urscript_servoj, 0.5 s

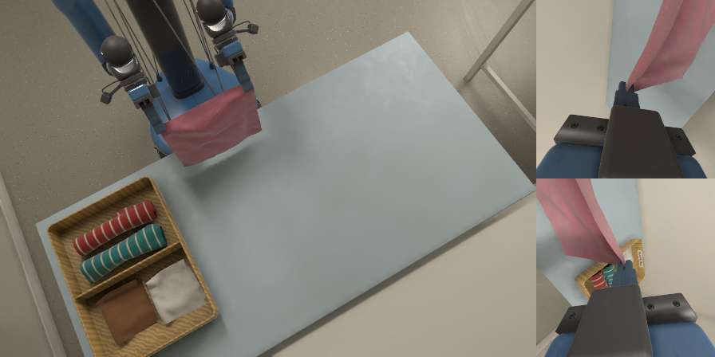R joints -10 6 145 -9 -97 -84, 518 -169 308, 81 0 -59, 59 -1 81, 2. L joints -24 10 140 -19 -98 -78, 524 100 308, 81 0 -59, -59 0 -81, 2. Torso joints 672. Base. Camera 1103 -102 1318, -29 11 -95, 48 88 -4
servoj([-0.1816, 0.1087, 2.5240, -0.1513, -1.6954, -1.4740]) # right
rq_move(250) # right
servoj([-0.4129, 0.1692, 2.4420, -0.3349, -1.7061, -1.3622]) # left
rq_move(250) # left
set_torso([0.672])
set_base([0.000, 0.000, 0.0000])

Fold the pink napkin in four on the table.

servoj([-0.1782, 0.1142, 2.5089, -0.1478, -1.6897, -1.4749]) # right
rq_move(254) # right
servoj([-0.4069, 0.1743, 2.4274, -0.3290, -1.7002, -1.3612]) # left
set_base([-0.067, 0.001, -0.0015])
